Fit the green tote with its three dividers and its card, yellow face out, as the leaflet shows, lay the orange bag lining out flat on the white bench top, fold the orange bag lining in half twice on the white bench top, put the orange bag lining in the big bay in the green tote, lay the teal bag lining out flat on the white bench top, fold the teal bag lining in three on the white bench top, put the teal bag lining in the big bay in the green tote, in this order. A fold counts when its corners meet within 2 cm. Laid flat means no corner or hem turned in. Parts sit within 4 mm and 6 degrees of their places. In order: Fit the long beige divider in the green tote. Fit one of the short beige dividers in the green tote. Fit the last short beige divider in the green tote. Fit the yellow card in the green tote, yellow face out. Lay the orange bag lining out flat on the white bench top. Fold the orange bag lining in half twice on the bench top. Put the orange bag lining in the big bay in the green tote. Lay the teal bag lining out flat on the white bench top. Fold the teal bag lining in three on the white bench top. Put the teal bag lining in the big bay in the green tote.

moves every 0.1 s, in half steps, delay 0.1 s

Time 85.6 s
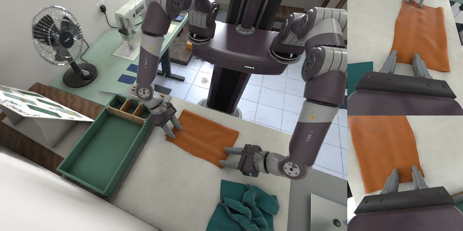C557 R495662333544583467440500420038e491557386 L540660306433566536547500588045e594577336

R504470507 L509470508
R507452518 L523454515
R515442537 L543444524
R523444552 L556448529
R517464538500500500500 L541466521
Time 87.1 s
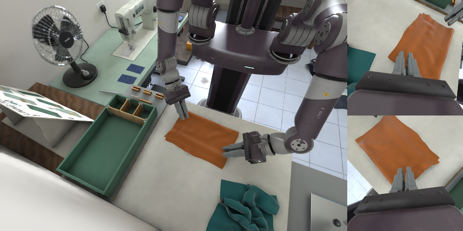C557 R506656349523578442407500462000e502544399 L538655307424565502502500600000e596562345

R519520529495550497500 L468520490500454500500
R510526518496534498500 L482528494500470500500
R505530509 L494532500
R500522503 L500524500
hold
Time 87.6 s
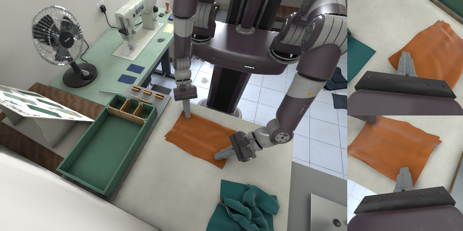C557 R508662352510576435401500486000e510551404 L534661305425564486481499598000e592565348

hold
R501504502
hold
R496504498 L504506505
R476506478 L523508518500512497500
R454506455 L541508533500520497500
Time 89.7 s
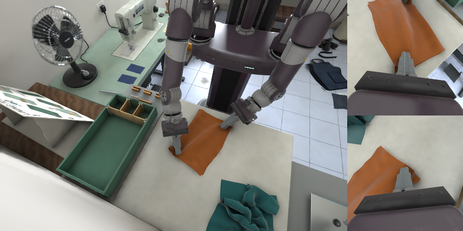C557 R497661311510576436401501486000e506560386 L545660339432568473464500593000e594554370

R516450523496474498500 L485452479501522502500
R535464544492448496532 L473464462500544503529
R545480559491428492500 L465480443500560503500
R549488568489418491540 L462488433501566504519
R552492577489414491520 L462492430500570506500
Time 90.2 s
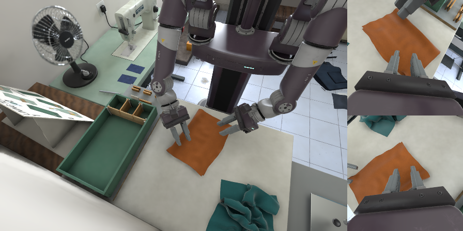C557 R505652322541571442418501443040e500554390 L537652327425566503503499600051e594553357

R549492577489420491500 L468492438498566504500
R532494554494448492500 L486496465498542501500
R512496524499478496500
L501498504
hold
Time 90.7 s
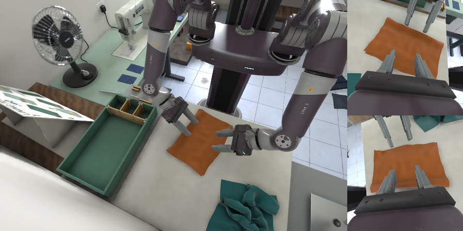C557 R512651332563566459445500416051e496556390 L533651319429565526534500594051e592561346

L501500502500500500500
R501500502 L500500500
hold
R503500503
hold
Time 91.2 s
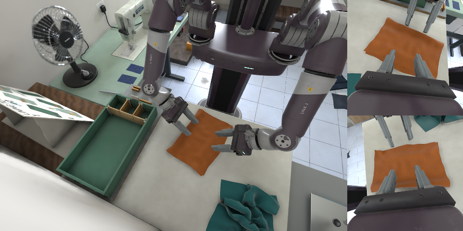C557 R512651332563566459446501416051e496556390 L533651319429565526534500594051e591562346

hold
hold
R503510500502504506500 L495510504497516497500
R506524500505506512500 L490522506498534494500
R507530499507508515500 L487530506496540493500
R506532498509510514500 L488530505495538494500
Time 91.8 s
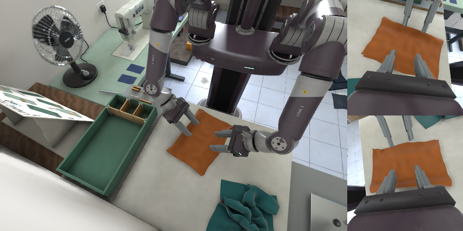C557 R513655332559570459443500418051e498557389 L531654319435567536548500588051e588568343

R504534502 L493534504497524497500
R503536503 L498536504
R501524502 L500524503
hold
R501506502501500502500
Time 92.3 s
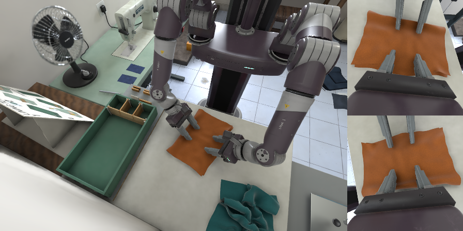C557 R513662332554574459440499420051e499560387 L530661320442569544560500580051e585575341

hold
hold
R501506502500500500490 L500506503502500499490
R501506502500500500490 L501506504502500499490
R501506502500500500490 L500506503500498500490
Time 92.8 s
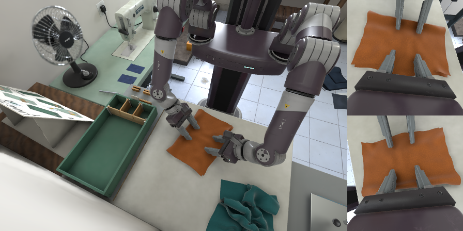C557 R513662332554574459440499420041e499560387 L530661320442569544561500580041e585575340

R501506502501500502490 L501506502499498498490
R501506502501500502490 L501506502500500497490
R500506500500500500490 L501506504502500499490
R501506502500500500490 L500506503500500500490
R501506502501500502490 L500506503499500498490
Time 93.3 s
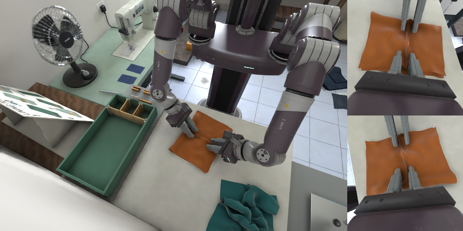C557 R513662332554573459440499420021e498560387 L530661320442568544560500580020e585575340

R501504502501500502490 L501506504500500497490
R500504500500500500494 L501504504502498499493
R501502502500500500494 L501504504503498500494
L503504503500500500500
hold
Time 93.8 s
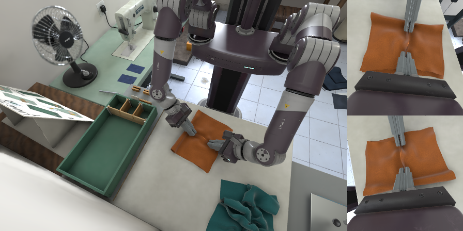C557 R513662332554573459440499420003e499560387 L530661320442568544560500580003e585575340

hold
R501504502502500499510 L503506503502498499510
R501504502500500497523 L503506503503498500522
R501506502500500500500 L501506502500500500500
R501506502501500502513 L500508500499500498513
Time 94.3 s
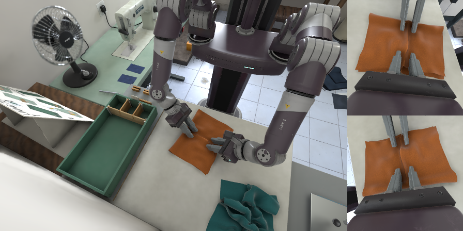C557 R513662332555573459440500420025e498560387 L530661320441568544560500580025e585575340

hold
R503506500500500500513 L501506502500500500513
hold
R503506503501500502500 L500506500500498497500
hold
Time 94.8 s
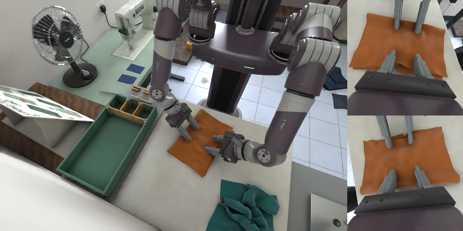C557 R513662332555573459440499420050e498560387 L530661320441567544561500580050e585575340

hold
hold
L500494500499500498500
L502482499497500497503
L508480491
L517484483
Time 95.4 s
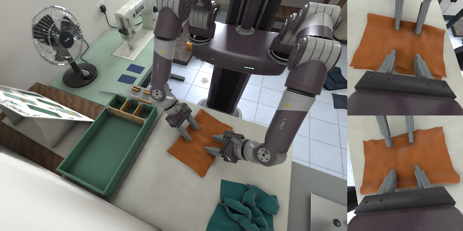C557 R513662332554573459440499420050e498560387 L530659319442569544560500580053e586573341

L525492477
L526500472
L516516481
L506530495
L501524502
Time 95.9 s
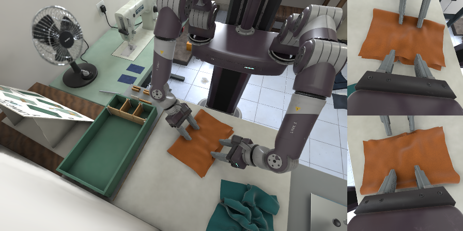C557 R513662332554573459440499420050e498560387 L535660314442569544560500580053e588577338

hold
hold
L502508506500500497508
L505508509500500497515
L506508510
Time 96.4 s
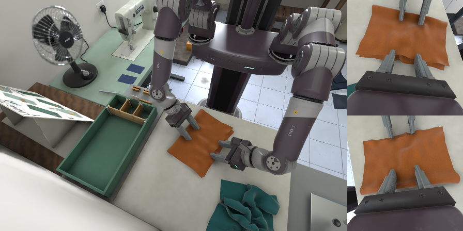C557 R513662332554573459440499420050e498560387 L535661314442569544560500580068e588577338

L506508510502500499507
L507508512
L506508510
L505508509
hold
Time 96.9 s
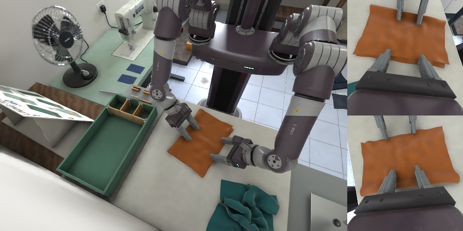C557 R513662332554573459440499420050e498560387 L536661315442569543560500580074e589576338

hold
L502496506
L501484507500500497495
L489480509
L479484512
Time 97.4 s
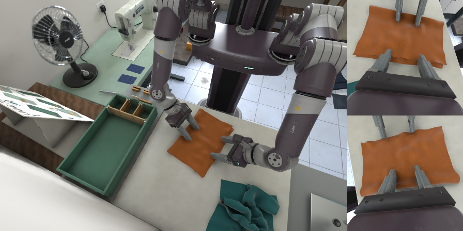C557 R513662332554573459440499420050e498560387 L536659316442569543560500580070e589573339

L470490514500500500495
L468498514
R503508503 L478516511500500500495
R503510503501500502500 L494530505
L501524502500500500495
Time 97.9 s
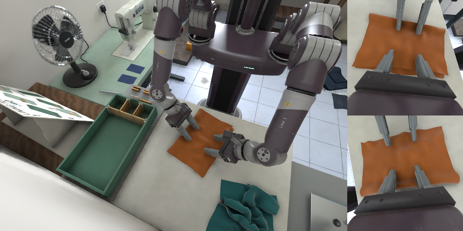C557 R513662332554573459440499420050e499560387 L530661319443569544560500580059e585575340

hold
L503512503500500500496
hold
hold
hold
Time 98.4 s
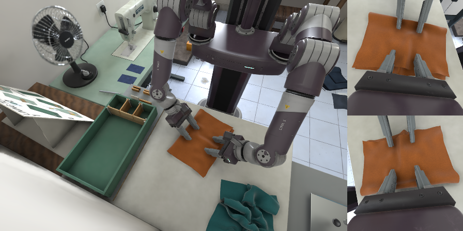C557 R513662332554573459440499420050e498560387 L530661319442568544560501580051e585576340

R504510502503500500495 L503512503500500497495
L503512503502500499500
R501510502501500502495 L503512503499500498495
R503510503 L501512502
R503510503501500502495 L501512502500500497495
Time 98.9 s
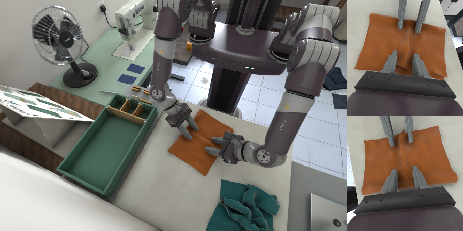C557 R513662332554573459440499420041e498560387 L530661319442568544560501580042e585576340

R503510500
R503510500503500500495 L501512502500500497495
hold
R501510502501500502495 L501512504499500498495
R501508502500500500500
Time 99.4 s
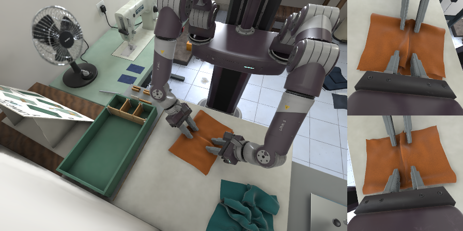C557 R513662332554574459440499420028e499560387 L530661319442568544560500580028e585576340

R501508502500500500495 L501510504500500497495
R501508502501500502500
R501506502504500502495 L501508502499500498495
hold
R501506502501500502495 L501508502500498497495
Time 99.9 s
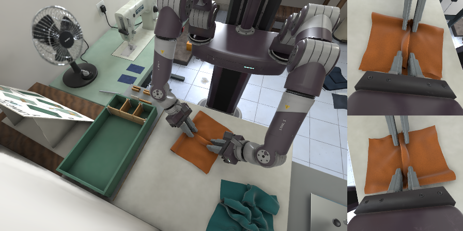C557 R513662332554574460440500420019e499560387 L530661319442569544560500580020e585576340

hold
R503506503500500500496 L503508503499500498495
hold
R503506503503500500497 L503508503499500498496
hold
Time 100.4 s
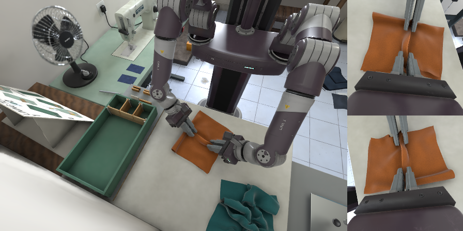C557 R513662332554574459440499420007e499560387 L530661319442569543560501580014e585575340

R501506502501500502497 L503508503502500499496
L503508503502500499505
hold
hold
R501504502500500500497 L501506504499500498504
R501502502
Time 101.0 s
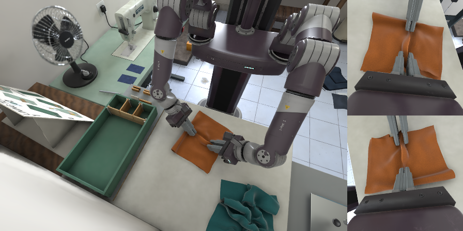C557 R513662332554574459440499420002e499560387 L530661319442568544560500580013e585576340

L503504503
R501500502503500500504 L503502503
hold
hold
hold
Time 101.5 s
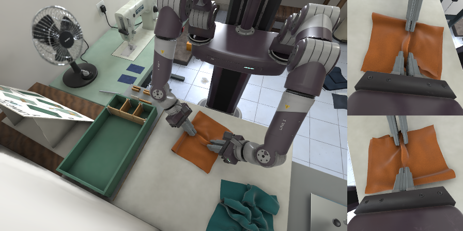C557 R513662332554574460440500420002e499560387 L530661319442569543560500580013e585575340

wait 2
R501484502 L503488503
R501468502 L501472502
R500454500 L500458500500500500504
R497448497 L497450497
R495444494 L495446494500500500504
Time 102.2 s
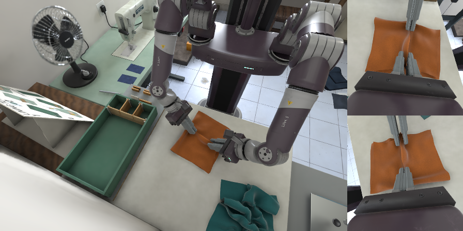C557 R513655332553574460440500420002e500554390 L529655319442569543560500580011e586570342

R494446490 L492448491
R495466494 L495466494500500500504
L499486498
R501498502
hold
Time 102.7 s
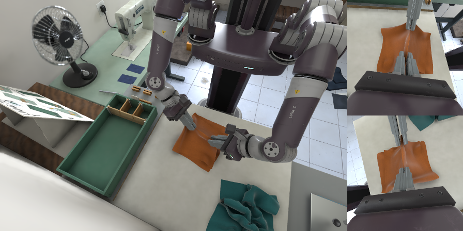C557 R512646330554574460440500420002e501550392 L528646317442569543560500580010e586566343

hold
hold
hold
R501498502
L501500504
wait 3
L501512502
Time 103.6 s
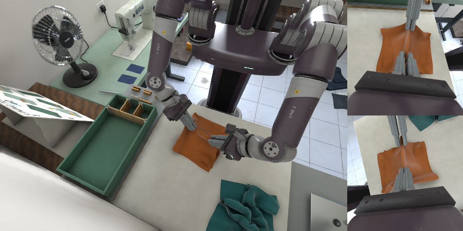C557 R512646330554574460440500420002e501549392 L528646317442569543560500580010e586566343

L503524500500500500522
L506520498
L515508493500500500540
L532500489500500500524
L545496483500500500530
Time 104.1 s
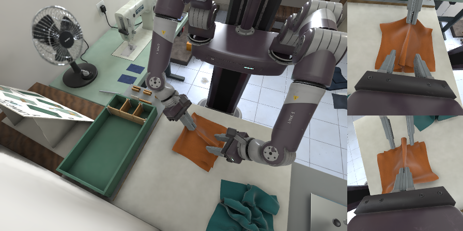C557 R512646330554574460440500420002e501549392 L532650315442569544560500580056e587569341

L551494480
L550496482
L533498490
R500498503 L513498497
hold
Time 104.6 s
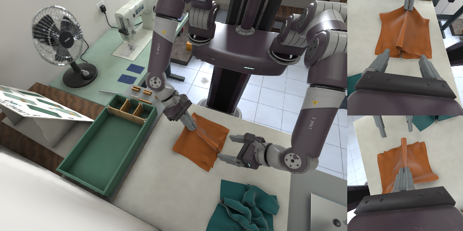C557 R512646330554574460440500420002e501549392 L541650311442569544560500580080e593569339

hold
hold
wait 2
L495502504503500503493
L491506505505500506500
L490510506506498510493
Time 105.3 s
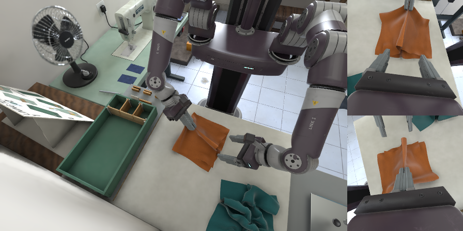C557 R512646330554574460440500420002e501549392 L540650312441568545560500580073e592571338

L492510506506498510500
L491510505506500510493
L491510505506500508500
L490512506506500508493
L491516508505500506500
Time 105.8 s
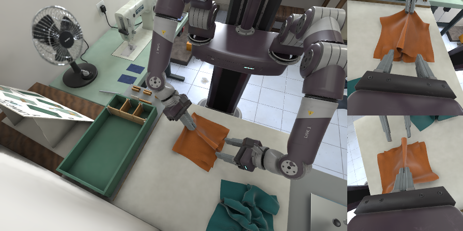C557 R512646330554574460440500420002e501549392 L538653313436560548560500580052e592577336

L494522508501500504493
L495528507
L497530505500498500493
L498526504
L500514503500500500493
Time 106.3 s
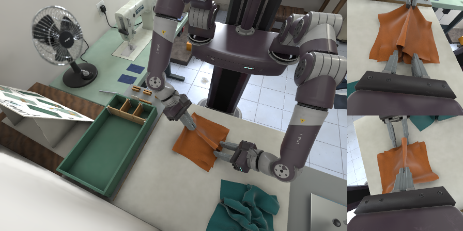C557 R512646330554574460440500420002e501549392 L536660314434558549560500580038e591583335

L501506502
L503506503500500500493
hold
hold
L503506503500500497500
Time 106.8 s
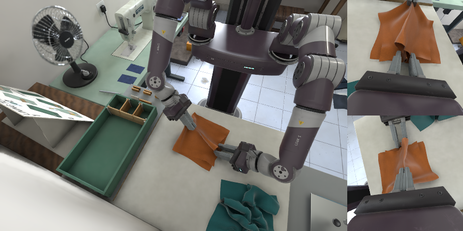C557 R512646330554574460440500420002e501550392 L536661314434557549560501580024e592583335

hold
hold
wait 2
L499506498500500497510
L496506495500500497518
L495506494
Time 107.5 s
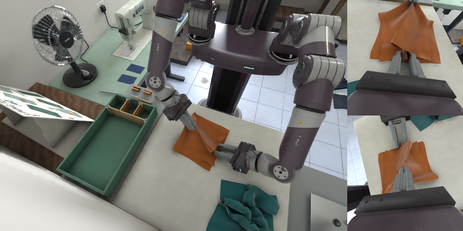C557 R512646330554574460440500420002e501550392 L536661313434557549560500580042e591584335

L493506495499500498510
L492506494
L494506492499498498509
L494506492
L494506492
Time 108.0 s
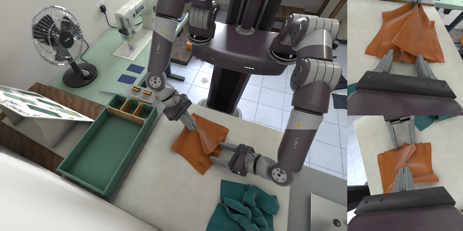C557 R512646330554574460440500420002e501550392 L534661311434557549560500580061e591586334

hold
hold
hold
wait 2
L498494501
L500482503500500497493
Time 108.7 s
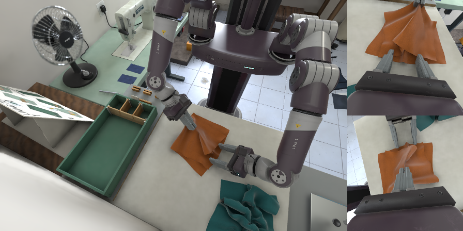C557 R512646330554574460440500420002e501550392 L534661310434557549560500580061e590587334

L504482507
L509490514500500500493
L511496517
L512498514500500500493
L508510509
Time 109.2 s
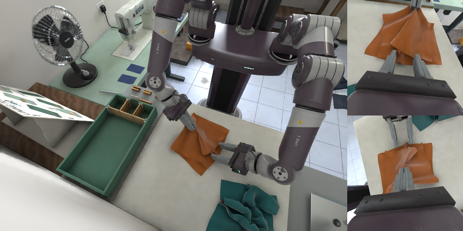C557 R512646330554574460440500420002e501549392 L535658312434557549559500580039e591582335

L504520505500500500493
L500516503
hold
L500506503500500500497
hold
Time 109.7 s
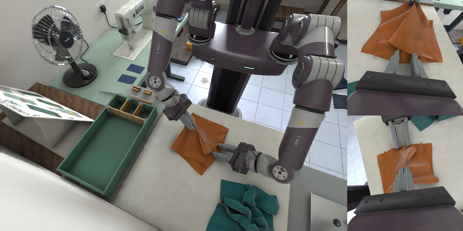C557 R512646330554574460440500420002e501549392 L535661313434557549559500580030e591584335

hold
hold
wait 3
L501506504499500498494
hold
L501506504500502497493
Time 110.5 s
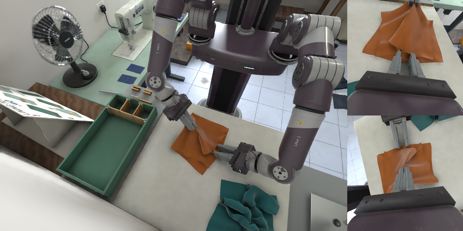C557 R512646330554574460440500420002e501550392 L535661313434557549559501580024e591584335

hold
L500506503500500500493
L501504504
L501504504499500498497
L500504503
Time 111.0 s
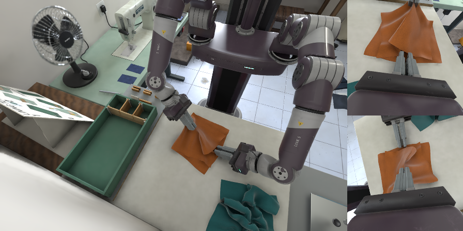C557 R512646330554574460440500420002e501550392 L536661313434557549560500580005e591584335

L500502503500500497497
hold
hold
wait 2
L501488504499500498504
L500472503
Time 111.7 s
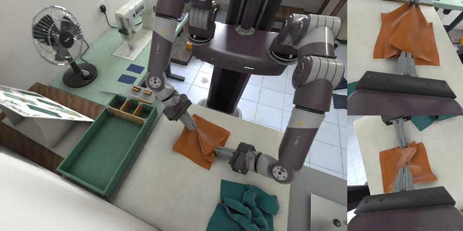C557 R512646330554574460440500420002e501549392 L535660313434557549560500580002e591583335

R500496500 L500458500
R500492500 L500452500
R497488497 L497446497
R496484495 L495440494
R495478494 L494438492
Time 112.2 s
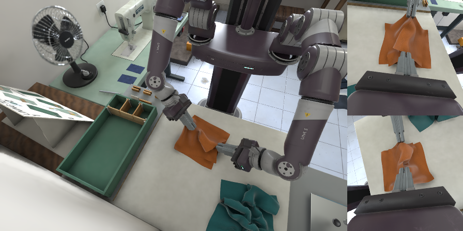C557 R511644329554574460440500420002e501549392 L535649312434558549560500580002e592574337

R494472492 L492438491
R491462489 L490440488499500498500
R488452486 L487440485496500495500
R487444485 L486440483496500495500
R490446485 L486442483496500495500
